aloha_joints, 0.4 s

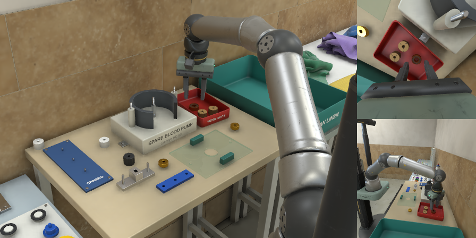R joints 42 56 39 57 -33 76 -138, 652 -281 54, 0 0 -100, 77 63 0, 41. Torso joints 414. Camera -239 576 710, 64 -57 -52, -66 -75 1
[0.734, 0.979, 0.680, 0.997, -0.569, 1.329, -2.417, 0.37, 0.414]

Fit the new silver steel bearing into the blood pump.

[0.661, 0.923, 0.690, 0.892, -0.537, 1.470, -2.397, 0.50, 0.414]
